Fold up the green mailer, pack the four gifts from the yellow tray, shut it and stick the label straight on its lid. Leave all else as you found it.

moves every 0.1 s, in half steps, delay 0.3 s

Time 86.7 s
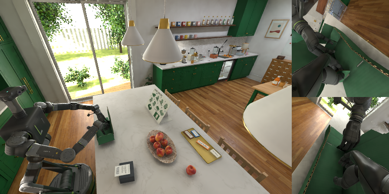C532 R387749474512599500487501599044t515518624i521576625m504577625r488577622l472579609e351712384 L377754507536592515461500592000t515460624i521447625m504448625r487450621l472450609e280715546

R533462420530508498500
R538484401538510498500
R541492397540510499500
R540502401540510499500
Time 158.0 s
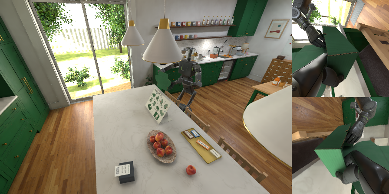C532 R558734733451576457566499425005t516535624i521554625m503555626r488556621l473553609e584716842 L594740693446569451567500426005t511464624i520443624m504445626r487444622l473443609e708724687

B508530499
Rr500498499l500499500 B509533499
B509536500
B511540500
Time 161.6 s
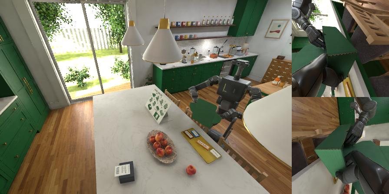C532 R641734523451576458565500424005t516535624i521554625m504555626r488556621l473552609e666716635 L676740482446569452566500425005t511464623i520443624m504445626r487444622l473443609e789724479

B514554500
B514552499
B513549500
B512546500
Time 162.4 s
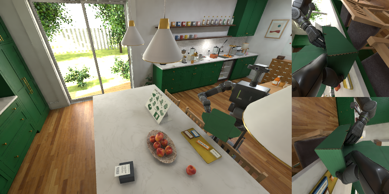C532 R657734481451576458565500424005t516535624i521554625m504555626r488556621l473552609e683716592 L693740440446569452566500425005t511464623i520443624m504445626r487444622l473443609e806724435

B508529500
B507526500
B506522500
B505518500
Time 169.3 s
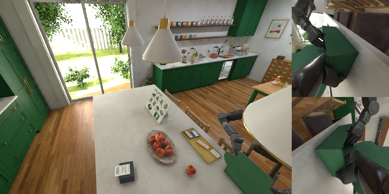C532 R665752381439576477535499406005t516535624i521554625m504555625r487556621l472551608e699723489 L684757330433569473537499407005t511464623i521444624m504445626r487444622l473443609e800725323

Rt501515495i500494498m500494498r500499500 Lt502486495i500502499m501508496
Rt500505498i500498499m500498499l501500500 Lt501495499i500501500m500503499r500501500
R504498499502500501500t500499500i500501500m500501500r500501500l500501500 Lt500501500i500499500m500499500r500499500
Rt500499500i500501500l500502500 Lt500501500i500498500m500499500r500498500l500498500
Rt500499500i500502500m500502500r500503500l500503500 L502500499t500501500i500498500m500498500r500498500l500497500
R502496501t500499500i500502500m500503500r500503500l500503500 Lt500502500i500497500m500498500r500497500l500496500
Rt500495500i500507500m500507500r500506500l499507500 Lt501506500i500494501m500493500r500493500l500492500
Rt500490500i500512500m500512500r500510500l500514501 Lt502511500i500488501m500485499r500491500l500491500
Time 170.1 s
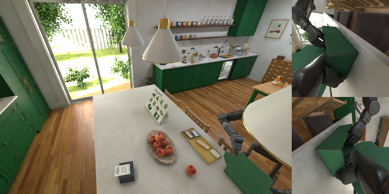C532 R665752381439576477535500406009t516533624i521556626m504556626r487557621l472553609e699723489 L684757330433569473537499407008t511466624i521443624m504443626r487443622l473442609e799725323

Rt500486500i500516500m500514499r500513500l500519501 Lt503508500m500488499r500490500l500490500
Rt500484500i500518500m500517499r500517500l502517501 Li500494500m500494499r500493500l500493500
Rt500483500i500518500m500517500r500519500l499520500
Ri500513500m500514500l501513500 Li500500501
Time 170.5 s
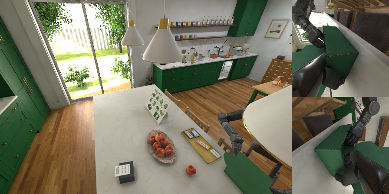C532 R665752381439576477535500406025t515526624i521565625m504565626r487565621l471564609e699723489 L684757330433569473537499407025t513474624i521434625m504433626r487435622l473433609e799725323

Rt500494500 Lt501500501
Rl501504499
hold
hold
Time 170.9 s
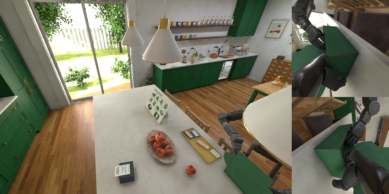C532 R665752381439576477535500406062t515508625i521585626m504585625r487585621l472586610e699723489 L684757330433569473537499407031t514476624i521430625m504430625r487430622l473428609e799725323

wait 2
R502492499 L504494499
R502464501 L504468499
R499432504501502498500 L504438499
R497418520500510492500 L502416499
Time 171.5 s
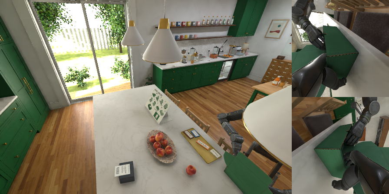C532 R665752381439576477535500406064t515507625i521586626m504587625r487586621l472589609e699723489 L684757330433569473537499407031t515476625i521430626m504430625r487430622l473428609e799725323

R496432538502522486500 L507416496
R495456555503530482500 L517426478
R493476562503536480500 L526438458
R490490566503538480500 L536458437
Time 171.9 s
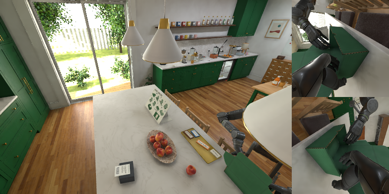C532 R664741383441578480531499405064t515507625i521586626m504587625r487586621l472589609e697720489 L684746330433569473537499407031t515476625i521430626m504430625r487430622l473428609e800722321

R486496565502538480500 L544476425
R481498561500538479500 L547488420
R475500559498538479500 L547490420
R471500558496538478500 L547490422
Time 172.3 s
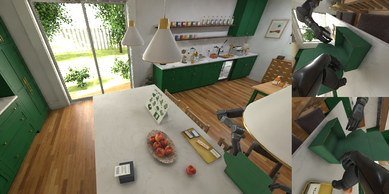C532 R663737394447585493511498401064t515507625i521586626m504587625r487586621l472589609e697716494 L688736323433569473537499407031t515476625i521430626m504430625r487430622l473428609e802717316

R467502559493538479500 L544490425
R463504558493538479500 L530494450
R460504555493536481500
R458504555493536481500
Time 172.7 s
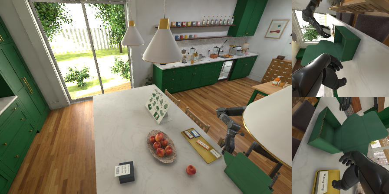C532 R659737406460591503486497401064t515507625i521586626m504587625r487586621l472589609e698713501 L697734308433569473537499407031t515476625i521430626m504430625r487430622l473428609e809715312

R455504556491538481500 L500498500500500500500
R457506557491538481500
R455506556491538481500
R456508554491536481500 L504496501
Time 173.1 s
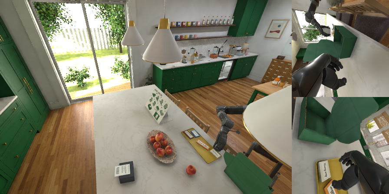C532 R650739418475597506459495409064t515507625i521586626m504587625r487586621l472589609e700711507 L700734301433569473537499407031t515476625i521430626m504430625r487430622l473428609e811714311

R456508554491538481500
R455506556491538481500
R458504553490536483500
R474502534494522490500
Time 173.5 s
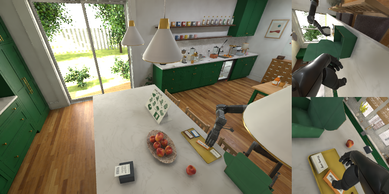C532 R642741429490599504437497423064t515507625i521586626m504587625r487586621l472589609e702709511 L700734301433569473537500407031t515476625i521430626m504430625r487430622l473428609e811714311

R490500514
R501498502500502500500
hold
hold
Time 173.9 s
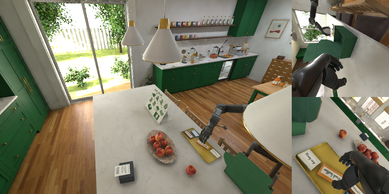C532 R635742437500600500423500436064t515507625i521586626m504587625r487586621l472589609e702707513 L700734302433569473537499407031t515476625i521430626m504430625r487430622l473428609e811714311

hold
hold
R502496499 L504496499
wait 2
L504498501
hold
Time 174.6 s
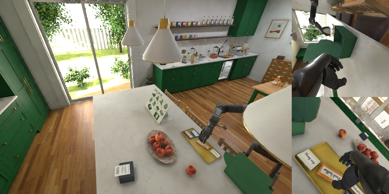C532 R635742437500600500422500437064t515507625i521586626m504587625r487586621l472589609e702707513 L700734302433569473537500407031t515476625i521430626m504430625r487430622l473428609e811714311

hold
R503530503500498500500
R503562505
R505576505500498500500
R503560503
R504546501
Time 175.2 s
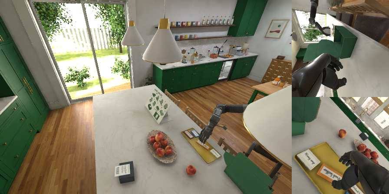C532 R635743437500600500423500437064t515507625i521586626m504587625r487586621l472589609e703708513 L700733302433569473537500407031t515476625i521430626m504430625r487430622l473428609e811714311

R502536501
R502522501
R502508499
hold
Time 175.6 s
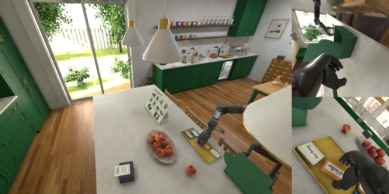C532 R635756438500600500423500436064t515507625i521586626m504587625r487586621l472589609e705712513 L700733302433569473537500407031t515476625i521430626m504430625r487430622l473428609e811714311

hold
hold
Rt500505500i500495500m500494500r500494500l500494500
Rt500511500i500489500m500489500r500488500l500488500
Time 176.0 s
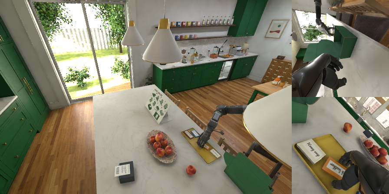C532 R635760438500600500423500436064t515507625i521586626m504587625r487586621l472589609e705713513 L700733302433569473537500407031t515476625i521430626m504430625r487430622l473428609e811714311

Rt500512500i500489500m500488500r500488500l500488500
Rt500511500i500488500m500488500r500488500l500489500
Rt500501500i500498500m501500500r501500500l500496500
Rt500511498i500496499m500500499r501499500
Rt500521496i499493498m500499499r501498500
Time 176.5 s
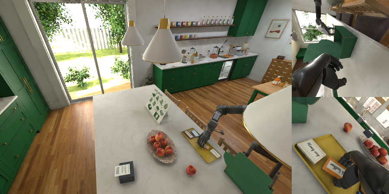C532 R635760438500600500423500436048t515515625i521578626m504578625r487577621l472578609e705713513 L700733302433569473537500407031t515476625i521430626m504430625r487430622l473428609e811714311

R502498501500498500500t501522496i499490498m500496499r500498500
Rt500522496i499486498m500492499r500497499l500499500
Rr500496499l500498500
Rt500522495
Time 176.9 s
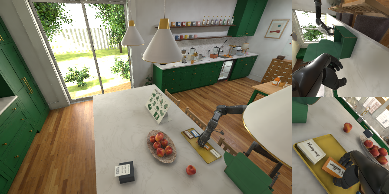C532 R635760438500600500423500436046t516516624i521577626m504577625r488576622l472574609e705713513 L700733302433569473537500407031t515476625i521430626m504430625r487430622l473428609e811714311

hold
R504480501
R504452501
R505418495500498500500
R511394491500492500500
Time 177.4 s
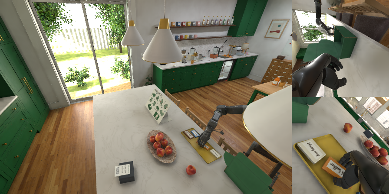C532 R635760438500600500424500435045t516516624i521576626m504576626r487575622l472572609e705713513 L700733302433569473537500407031t515476625i521430626m504430625r487430622l473428609e811714311

R522398479500482500500
R533424470500468500500
R544458462500460500500
R547478459500456500500
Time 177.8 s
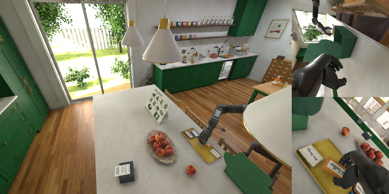C532 R636747437500600500425500434045t516517624i520576626m504576626r487575622l472572609e703709513 L700733302433569473537500407031t515476625i521430626m504430625r487430622l473428609e811714311

R547488459500456500500
R545492459500456500500
R547494457500458500500t499522495i500487497m501493498
R548494453500458500500
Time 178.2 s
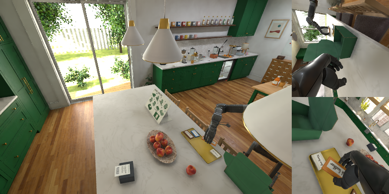C532 R643737431500600500443500418045t516517624i520576626m504576626r487575622l472572609e701707512 L700734302433569473537500407031t515476625i521430626m504430625r487430622l473428609e811714311

R549496449500458500500
R549496445498456499500
R551496435498456499500
R550496425500456500500
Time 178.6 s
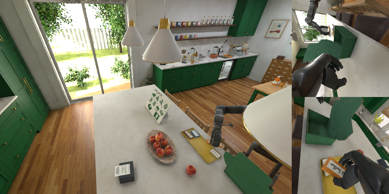C532 R651736423500600500468500405045t515516624i521576625m504576625r487575622l472572609e699709507 L700733302433569473537500407031t515476625i521430626m504430625r487430622l473428609e811714311

R552496411500458500500
R551498398500462500500
R550498389500466500500
R544498386500472500500
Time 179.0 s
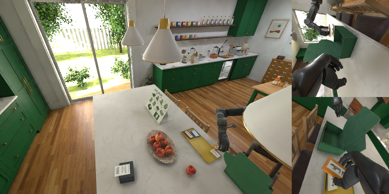C532 R660736411500600500497500400045t515516624i521576625m504576625r487575622l472572609e696713497 L700733302433569473537499407031t515476625i521430626m504430625r487430622l473428609e811714311

R541498383500476500500
R539500382498478499500
R535514398498482501500
R528540423498486501500
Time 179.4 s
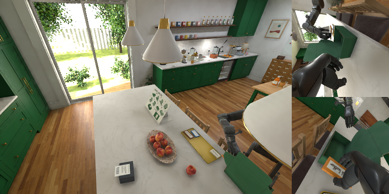C532 R669736390500600500520500402045t515516624i521576625m504576625r487575622l472572609e692716478 L700734301433569473537500407031t515476625i521430626m504430625r487430622l473428609e811714311

R517568455
R507588481500496500500
R502590499
R501576504i500488498m500494498
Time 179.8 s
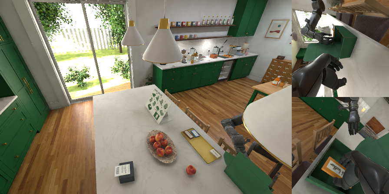C532 R675740370500600500533500405045t515516624i521576625m504576625r487575622l472572609e693716459 L701734301433569473537500407031t515476625i521430626m504430625r487430622l473428609e812714311

R501550502
R502522501
R502504501
hold
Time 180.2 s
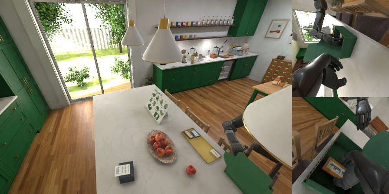C532 R676756368500600500534500406045t515516624i521576625m504576625r487575622l472572609e696722458 L701734301433569473537500407031t515476625i521430626m504430625r487430622l473428609e812714311

hold
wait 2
R499498502
hold
hold
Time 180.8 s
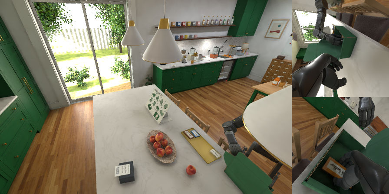C532 R676759367500600500534500406045t515516624i521576625m504576625r487575622l472572609e697724458 L701734301433569473537500407031t515476625i521430626m504430625r487430622l473428609e812714311

hold
Rt500512498i500494499m500497499r500498500
Rt500499500i500499500m500499500r500499500
Ri500501500m500501500r500501500l500501500
Rt500499500i500502500m500502500r500502500l500502500
Rt500499500i500503500m500503500r500503500l500503500
Rt500498500i500503500m500503500r500503500l500504500
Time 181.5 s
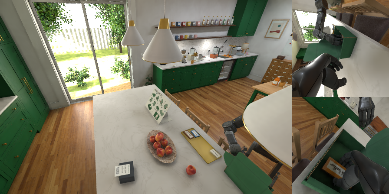C532 R676759368500600500534500406047t515514624i521576625m504576625r487576622l472572609e697724458 L701734301433569473537500407031t515476625i521430626m504430625r487430622l473428609e812714311

Rt500496500i500505500m500505500r500506500l501508500
R501498502t500497500i500504500l500510500
Rt500499500
Rl500504500
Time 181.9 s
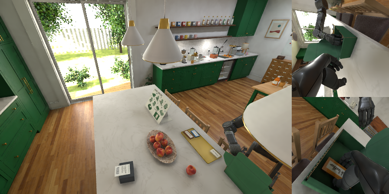C532 R676759368500600500534500406052t515512624i521579625m504579625r487579622l472576609e697724458 L701734301433569473537500407031t515476625i521430626m504430625r487430622l473428609e812714311

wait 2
R501476502
R501436502
R500402500
R502388501
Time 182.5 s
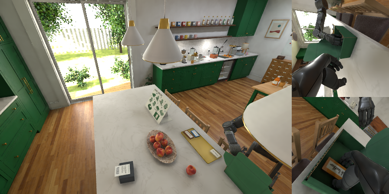C532 R676759368500600500534500406057t515511624i521583625m504583625r487583622l472585609e697724458 L701734301433569473537500407031t515476625i521430626m504430625r487430622l473428609e812714311

R502412501
R501448502
hold
hold
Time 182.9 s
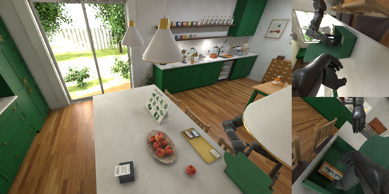C532 R676745368500600500534500406057t515511624i521583625m504583625r487583622l472585609e694718457 L701733301433569473537500407031t515476625i521430626m504430625r487430622l473428609e812714311

hold
R484500543500502500500t500495500i500505500m500505500r500506500l500505499
R468500585t500489500i500511500m500511500r500511500l500509498
R456502614t500484500i500516500m500516500r500514500l500513496
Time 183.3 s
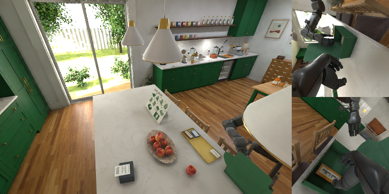C532 R676738368500600500534500406057t515511624i521583625m504583625r487583622l472585609e693716456 L701734301433569473537500407031t515476625i521430626m504430625r487430622l473428609e812714311

R455502616500502500500t500483499i500516499m500517500r500516500l500513494
R454504614t500487498i500512499m500513500r501510500l500509495e500490589
R454502612500502500500r500508500l499506497
R455502610
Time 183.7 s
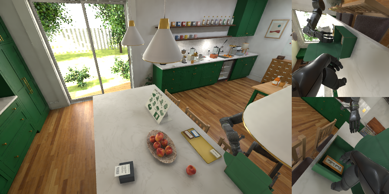C532 R670739383500600500533500406084t515498625i521597626m504596625r487596622l472597606e692716467 L701733301433569473537500407031t515476625i521430626m504430625r487430622l473428609e812714311

R457502610
R456502612502502501500l500502499
R456502612
R456502612500502500500
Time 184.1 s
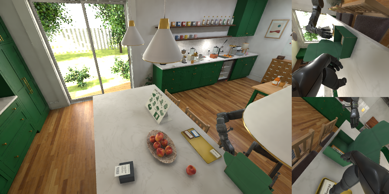C532 R660740404500600499532499405096t515488623i521605624m504606625r487606622l472603603e693714484 L701734301433569473537500407031t515476625i521430626m504430625r487430622l473428609e811714311

R457502610
R456502612500502500500
R457502610
R457502610502502501500
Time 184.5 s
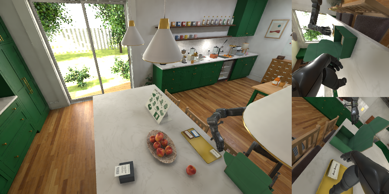C532 R652741426500600499531499405096t515488623i521605624m504606625r487607622l472605602e695711497 L701733302433569473537500407031t515476625i521430626m504430625r487430622l473428609e811714311

R457500610502502501500
R456500612
R457500610502502501500
R457500610
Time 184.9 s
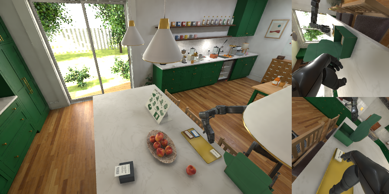C532 R643741447500600499530499405096t515488623i521605624m504606625r487607622l472605602e698707506 L700733302433569473537500407031t515476625i521430626m504430625r487430622l473428609e811714311

R459500603502502501500
R475500568
R492498529
hold
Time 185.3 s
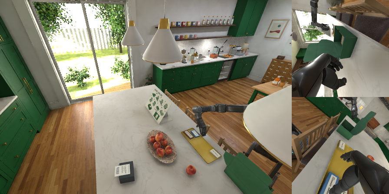C532 R634742469500600500529500404096t515488623i521605624m504606625r487607622l472605602e697703508 L700733302433569473537500407031t515476625i521430626m504430625r487430622l473428609e811714311

hold
R502498499500500500500
hold
R502498499
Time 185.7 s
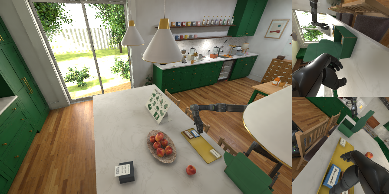C532 R631742475500600500528500404096t515488623i521605624m504606625r487606622l472605602e696701507 L700733302433569473537500407031t515476625i521430626m504430625r487430622l473428609e811714311

hold
hold
R504496499
R507496498
hold
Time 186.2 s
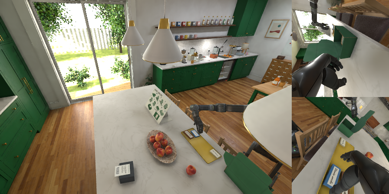C532 R631742475500600500528500404096t515488623i521605624m504606625r487606622l472605602e696701507 L700733302433569473537500407031t515476625i521430626m504430625r487430622l473428609e811714311

hold
hold
hold
hold
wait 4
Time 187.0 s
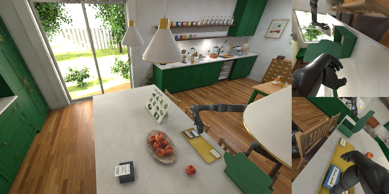C532 R632742475500600500528500404096t515488623i521605624m504606625r487606622l472605602e696701507 L700733302433569473537500407031t515476625i521430626m504430625r487430622l473428609e811714311

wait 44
R500530500
R496562499
R496574499
R498560499
R500546500
R502536501
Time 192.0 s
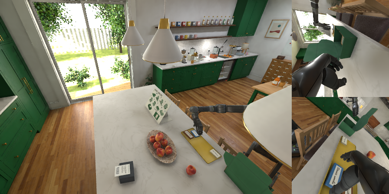C532 R631750475500600500528500404096t515488623i521605624m504606625r487606622l472605602e696703506 L701733302433569473537500407031t515476625i521430626m504430625r487430622l473428609e811714311

R504522501
hold
hold
R502496499
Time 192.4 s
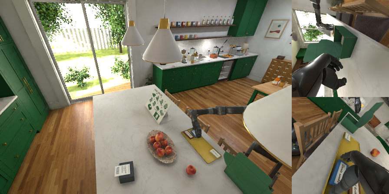C532 R630759475500600500528500404096t515488623i521605624m504606625r487606622l472605602e695706503 L700733302433569473537500407031t515476625i521430626m504430625r487430622l473428609e811714311

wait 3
Rt500504501i500496501m500499500r500499500l500499501
Rt500513502i500491501m500494500r500494500l500495503
Rt500516502i500486501m500488500r500489500l500491504
Rt500513501i500488500m500488500r500489500l501492504
Rt500499500i500501500m500489500r500489500l501493503
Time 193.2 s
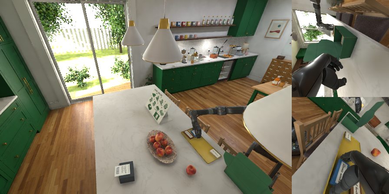C532 R630760475500600500528500404096t515490623i521603625m504605625r487606622l472604603e696707502 L700733302433569473537500407031t515476625i521430626m504430625r487430622l473428609e811714311

Rt500509501i499497501m500502500r500501500l500498501
Rt500520502i499493502m500501500r500501500
Rt500530501i499488501m501500500r501500500
Rt500526501m500495500r501498500
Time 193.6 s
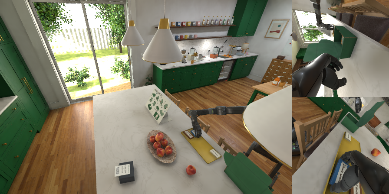C532 R630760475500600500528500404088t516494624i521597625m504595625r487595622l473594607e696707502 L700733302433569473537500407031t515476625i521430626m504430625r487430622l473428609e811714311

Rt500523500i500485501m500493500
Rr500496501
hold
hold
